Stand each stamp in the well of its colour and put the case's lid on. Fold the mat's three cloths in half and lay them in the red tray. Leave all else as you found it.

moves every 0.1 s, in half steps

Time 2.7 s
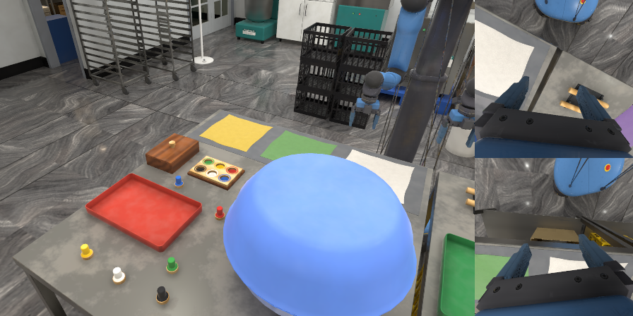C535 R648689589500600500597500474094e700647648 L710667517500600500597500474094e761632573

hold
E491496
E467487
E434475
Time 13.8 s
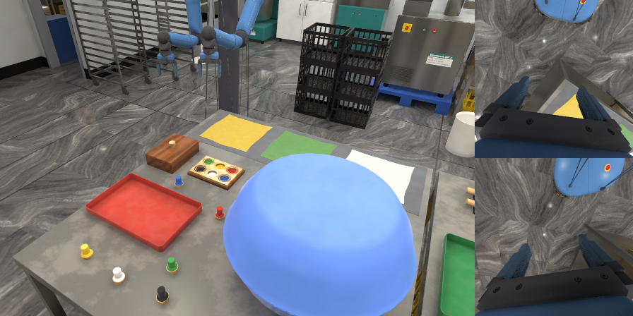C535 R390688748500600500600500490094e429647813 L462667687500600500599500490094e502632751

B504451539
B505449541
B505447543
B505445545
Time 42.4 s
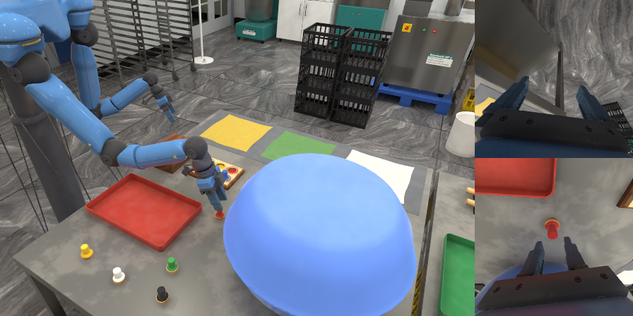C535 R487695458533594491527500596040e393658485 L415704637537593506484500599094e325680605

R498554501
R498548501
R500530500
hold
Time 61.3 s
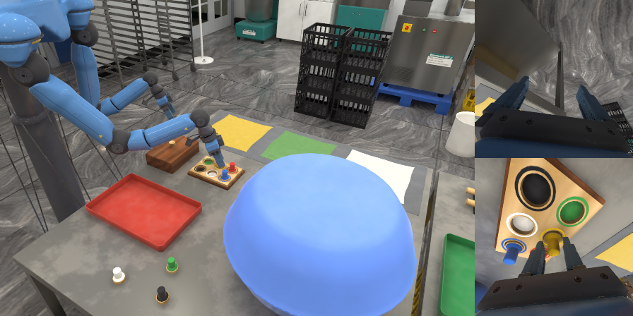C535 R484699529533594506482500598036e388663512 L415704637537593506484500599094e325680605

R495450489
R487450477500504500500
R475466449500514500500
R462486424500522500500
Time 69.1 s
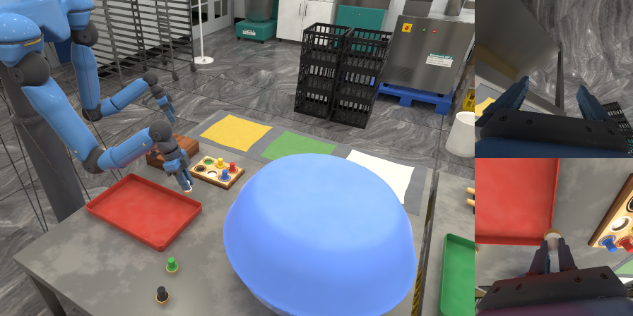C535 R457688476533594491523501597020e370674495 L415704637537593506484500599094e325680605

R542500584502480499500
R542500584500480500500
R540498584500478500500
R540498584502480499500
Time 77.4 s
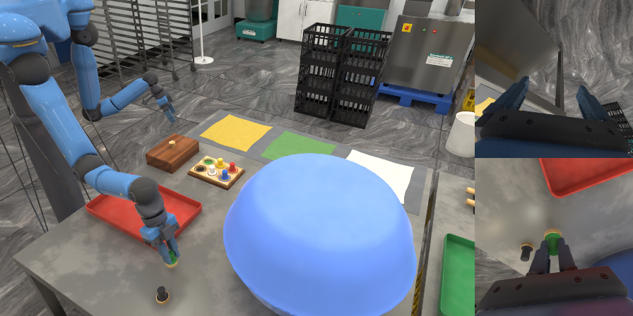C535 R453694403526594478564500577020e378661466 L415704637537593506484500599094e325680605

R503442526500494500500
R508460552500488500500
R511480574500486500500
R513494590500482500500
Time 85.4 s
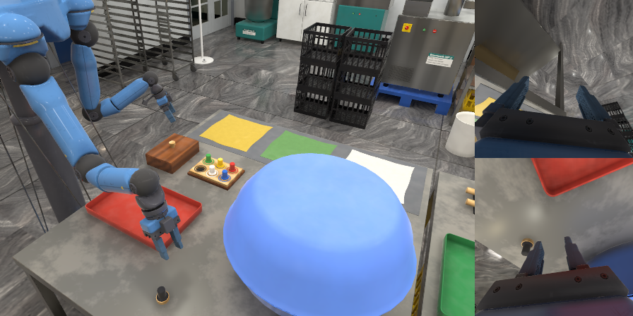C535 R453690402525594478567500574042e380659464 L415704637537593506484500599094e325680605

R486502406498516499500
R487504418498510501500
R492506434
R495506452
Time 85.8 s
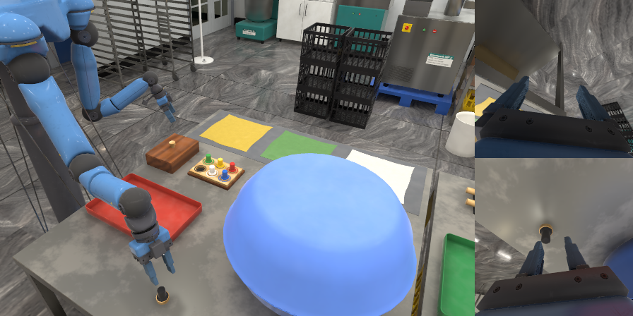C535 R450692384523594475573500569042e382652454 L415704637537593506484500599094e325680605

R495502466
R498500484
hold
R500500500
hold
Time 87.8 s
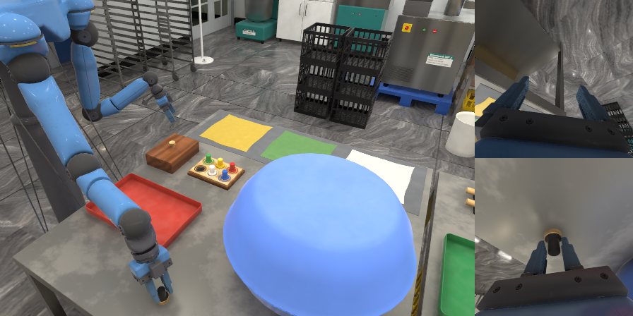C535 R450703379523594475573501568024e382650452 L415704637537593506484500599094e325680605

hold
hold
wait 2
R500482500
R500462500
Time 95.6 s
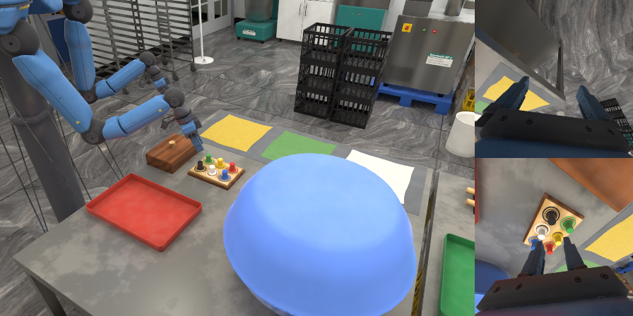C535 R463677524534594506482500598038e370650508 L415680637537593506484500599094e325656605

R486500510501506502500
R471502523501514504503
R458504535499520504500
R446508544500524506506
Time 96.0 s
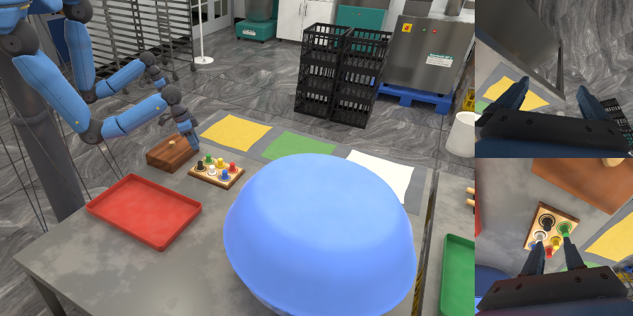C535 R458678529532595503492500600038e366651509 L415680637537593506484500599094e325656605

R438508551502528508500
R430510555503530510503
R431510557500530508500
R432510555500528508500
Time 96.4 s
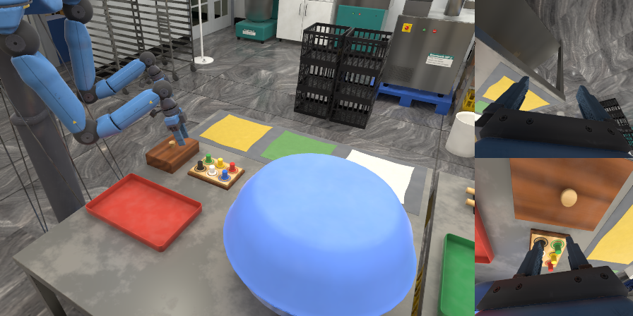C535 R443680541526596497514499599047e360653513 L415680638537593506484500599094e325656605

R441508548502526508500
R451508539502522508503
R464506529502516506500
R477504521501510504500
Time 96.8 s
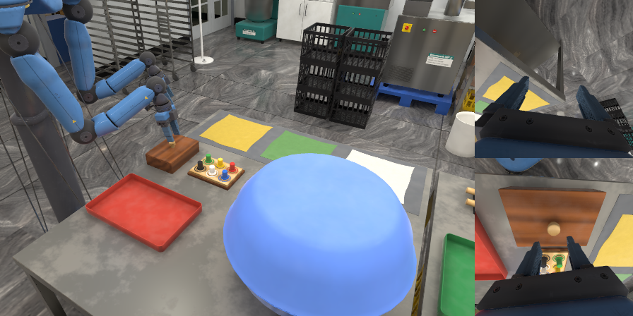C535 R432682550521598494531499595050e356654514 L415680638537593506484500599094e325656605

R487500512
hold
R500500500500500500500
hold
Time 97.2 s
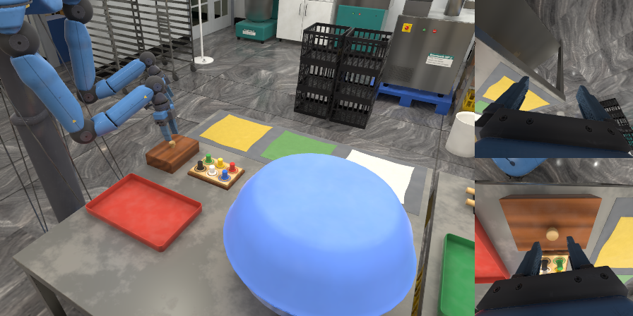C535 R430682551520598494532500595050e356654515 L415680638537593506484500599094e325656605

R500502500500500500496
R499520498
R499540498500500500492
R499550498
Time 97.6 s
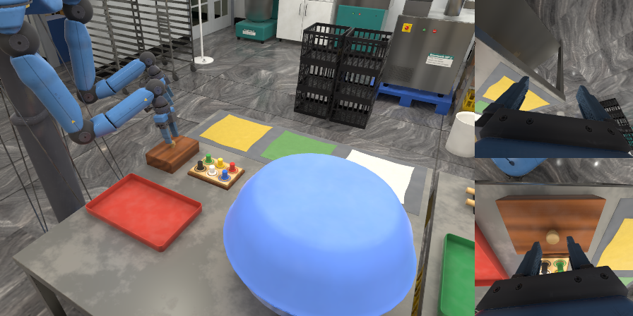C535 R430685551520598493532500595050e355654514 L415680638537593506484500599094e325656605

R499546498
R499528498
hold
hold
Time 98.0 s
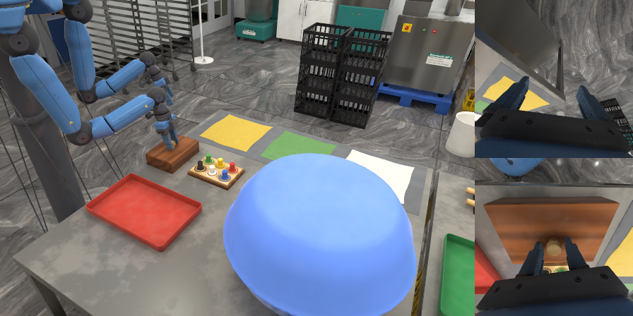C535 R430693551520598493533500595042e353654513 L415680637537593506484500599094e325656605

hold
hold
hold
R498500501500500500460
R498500501500500500460
R500500500500500500460
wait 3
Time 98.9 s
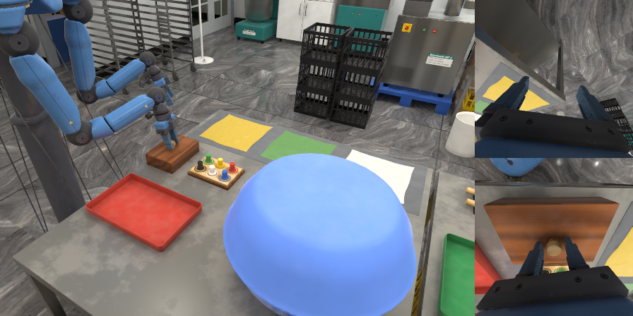C535 R430693551520598493533500595042e353655513 L415680638537593506484500599094e325656605

hold
R500498500500500500469
hold
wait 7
R500496500
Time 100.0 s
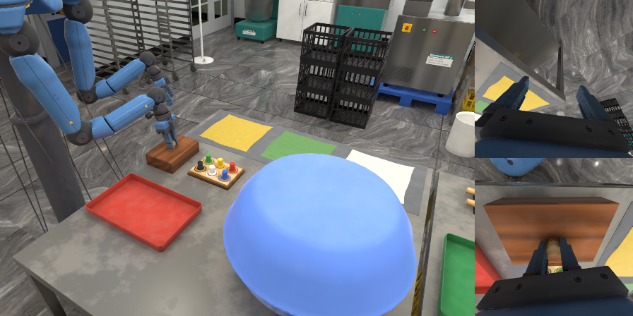C535 R430693551520598493533500595027e353654513 L415680637537593506484500599094e325656605

hold
hold
hold
R500480500
R502460499
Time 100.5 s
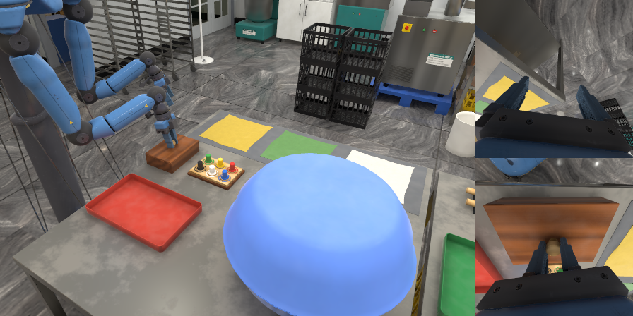C535 R430691551520598494532500595027e353654513 L415680637537593506484500599094e325656605

R505442496
R509430495
R514440492500492500500
R523458487500480500500
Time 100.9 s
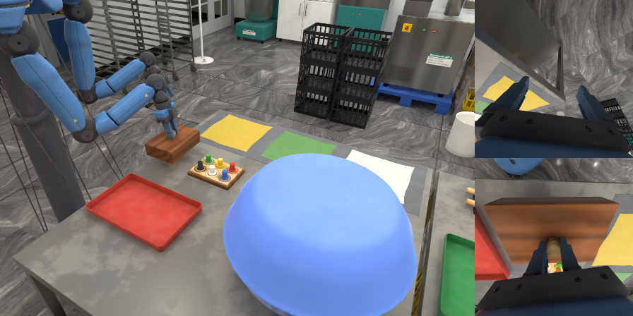C535 R432679550520598494532499595027e358653515 L415680638537593506484500599094e325656605

R531480483500472500500
R536492479500468500500
R538498479500468500500
R538498481500468500500
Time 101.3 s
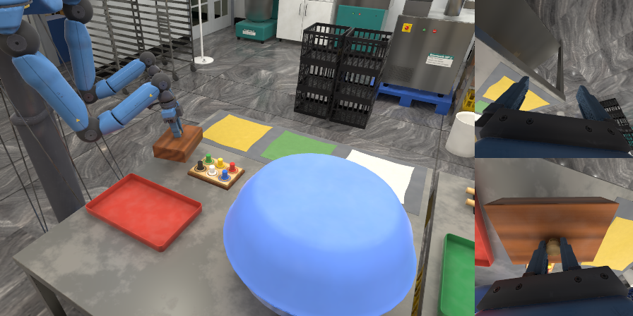C535 R440676545520598499507499600027e362652515 L415680637537593506484500599094e325656605

R536498479499466498500
R536498479499466498500
R536498479500466500500
R536498479500466500500
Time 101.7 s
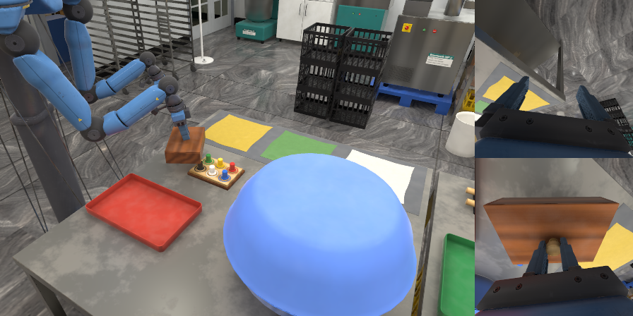C535 R447676541520598504484500599027e367650513 L415680638537593506484500599094e325656605

R536498479500466500500
R536498481499466498500
R536498479499466498500
R536498479500466500500
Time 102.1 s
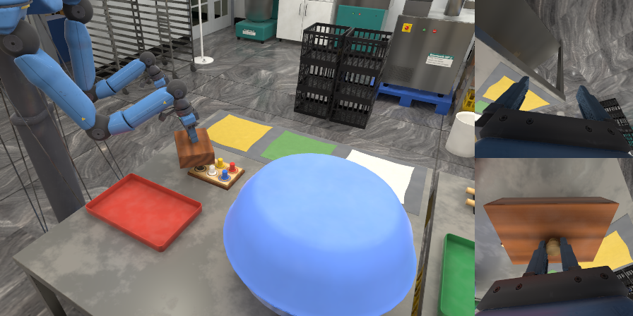C535 R455676537519598509458500591027e374648512 L415680637537593506484500599094e325656605

R536496479500466500500
R536496479500468500500
R536498479500468500500
R534498480500466500500
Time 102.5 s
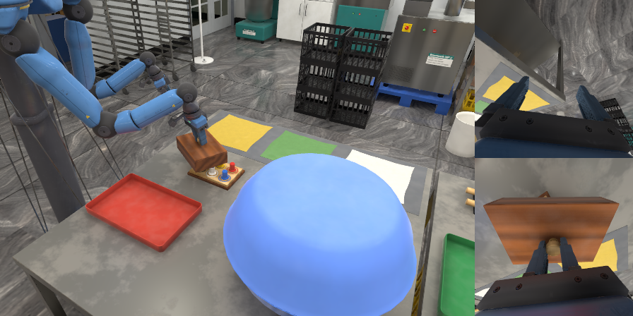C535 R465676532515598514433499575027e381644510 L415680637537593506484500599094e325656605

R533498478499466498500
R536496479499466498500
R536496479500466500500
R534498480500466500500
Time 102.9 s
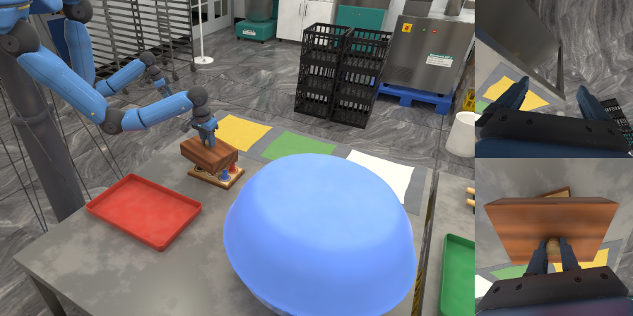C535 R473676527511598518416500554027e390639508 L415680637537593506484500599094e325656605

R531502479500468500500
R528508482500470500500
R520524488499482498500
R507540496499494498500
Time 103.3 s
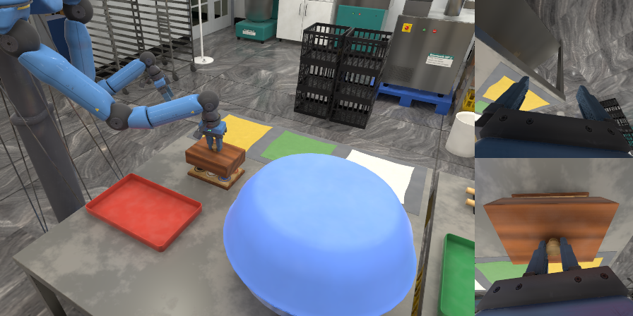C535 R479679523507598520406500535027e396634506 L415680637537593506484500599094e325656605

R499540498
R498528501
R500514500
hold
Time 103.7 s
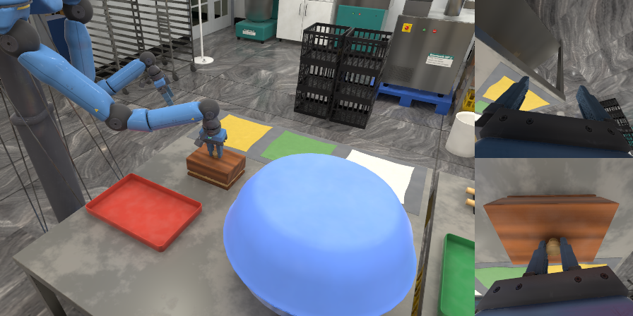C535 R479686523507598520406500535027e395634506 L415680637537593506484500599094e325656605

hold
hold
R496498501
R496502501
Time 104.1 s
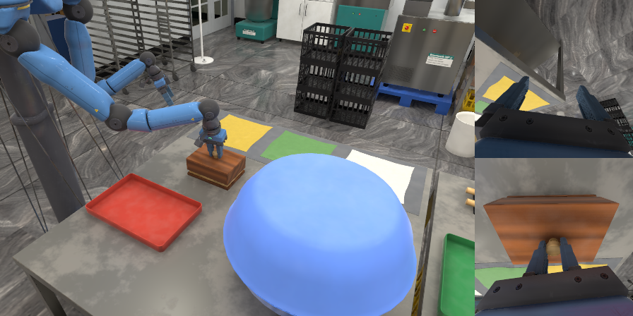C535 R479686523507598520406500535027e395634506 L415680637537593506484500599094e325656605

R496504501
R498504501
R500504500
R500506500
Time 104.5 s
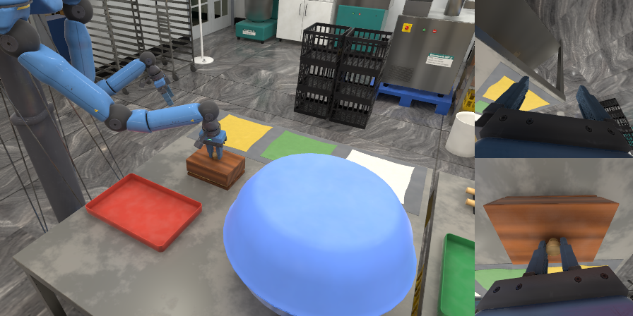C535 R479688523507598520406500535027e395635506 L415680637537593506484500599094e325656605

R500506500
R500506500
R500506500
R498506501
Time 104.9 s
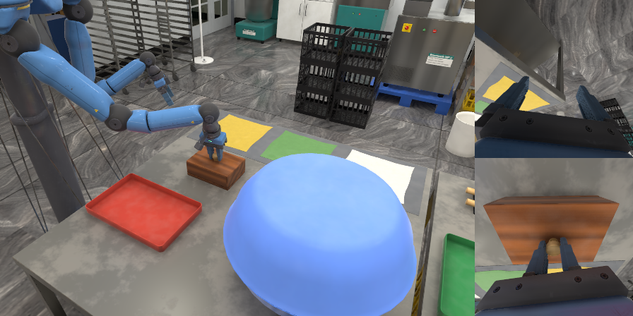C535 R479690523507598520406500535027e395635506 L415680637537593506484500599094e325656605

hold
hold
R500498500
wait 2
R500502500
R500506500
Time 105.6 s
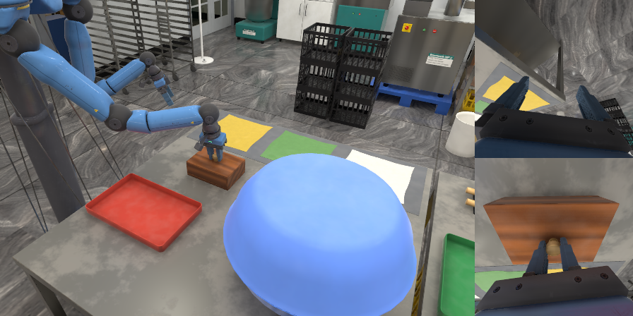C535 R479690523507598520406500535027e395635506 L415680637537593506484500599094e325656605

R500510500
R500514500
R500516500
R500520500
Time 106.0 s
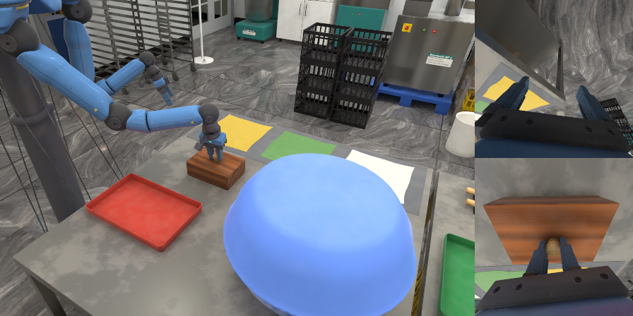C535 R479690523507598520406500535027e395634506 L415680638537593506484500599094e325656605

hold
hold
hold
R500508500
R498500501501500502510
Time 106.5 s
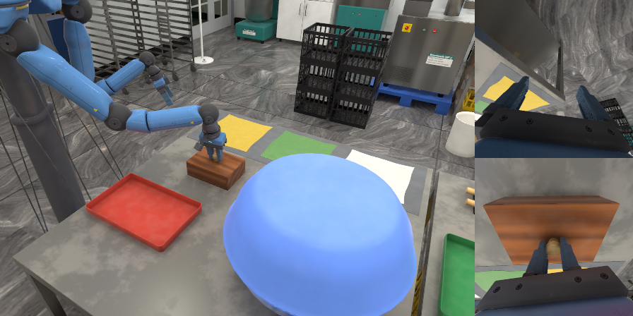C535 R479690523508598520406500535027e395634506 L415680638537593506484500599094e325656605

R498498501501500502503
R498498501500498500519
hold
hold
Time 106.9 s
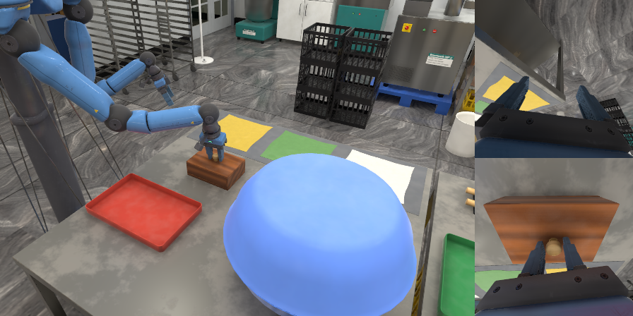C535 R479690524507598520406500534033e395635506 L415680638537593506484500599094e326656605

hold
hold
hold
R500500500500500500504
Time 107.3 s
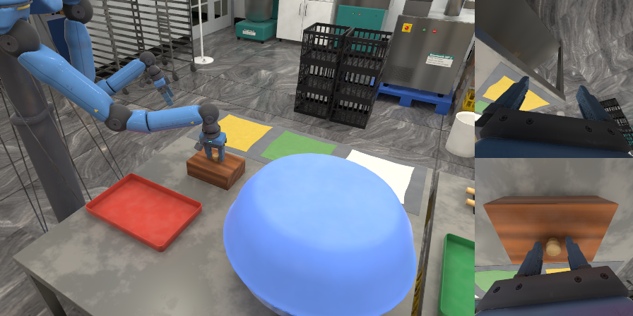C535 R479690524507598520406500534046e395635506 L415680638537593506484500599094e325656605

hold
R500498500
R500492500
R499482498500500500506
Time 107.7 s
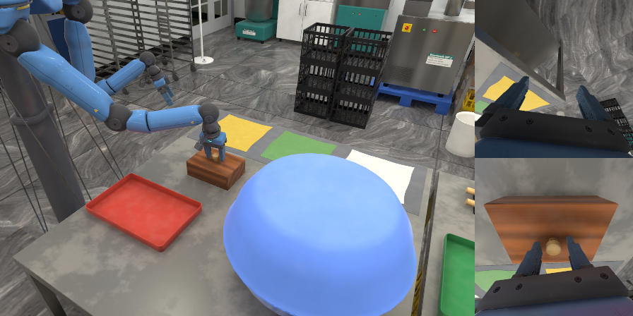C535 R479689524507598520406500534050e395635506 L415680637537593506484500599094e325656605

R500464500
R500448500500500500504
R500438500
R500442500
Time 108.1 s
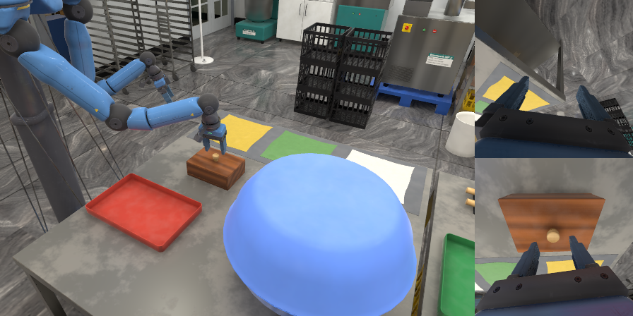C535 R479679523508598520406500534060e396634506 L415680637537593506484500599094e325656605

R500466500
hold
hold
hold
hold
